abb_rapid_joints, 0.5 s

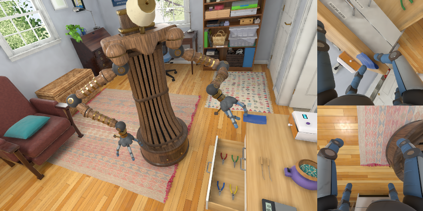R joints 98 73 -144 128 38 -64 -39, 291 -399 517, 0 0 -100, 0 100 0, 195, tips 0 -110 179, 109 0 179, 0 109 179, -109 0 179. L joints 74 63 -105 127 9 -92 91, 676 411 794, 64 43 -64, -47 -44 -77, 38, tips 0 29 179, 146 0 158, 0 -29 179, -146 0 158. Torso joints 191. Camera 1330 -375 1632, -78 23 -58, 39 91 -16
T_ROB_R: MoveAbsJ [98.0,73.4,-144.5,127.5,38.3,-63.6,-38.9], vmax, fine, tool0;
T_ROB_R: g_MoveTo 195.4;
T_ROB_R: Set_thumb [0.0,-109.6,178.9];
T_ROB_R: Set_index [109.4,0.0,179.0];
T_ROB_R: Set_middle [0.0,109.4,179.0];
T_ROB_R: Set_ring [-109.4,0.0,179.0];
T_ROB_L: MoveAbsJ [74.0,63.0,-104.9,126.9,9.2,-92.3,91.2], vmax, fine, tool0;
T_ROB_L: g_MoveTo 38.3;
T_ROB_L: Set_thumb [0.0,29.2,179.0];
T_ROB_L: Set_index [145.8,0.0,157.7];
T_ROB_L: Set_middle [0.4,-28.7,178.8];
T_ROB_L: Set_ring [-145.8,0.0,157.8];
Set_torso [191.3];

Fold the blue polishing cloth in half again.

T_ROB_R: MoveAbsJ [98.1,73.5,-144.5,127.6,38.4,-63.6,-38.9], vmax, fine, tool0;
T_ROB_L: MoveAbsJ [72.8,62.7,-107.0,122.8,3.1,-91.0,93.7], vmax, fine, tool0;
T_ROB_L: g_MoveTo 38.5;
T_ROB_L: Set_thumb [0.0,29.5,179.3];
T_ROB_L: Set_index [145.6,0.0,157.9];
T_ROB_L: Set_middle [0.4,-28.8,178.8];
T_ROB_L: Set_ring [-145.0,0.0,158.1];
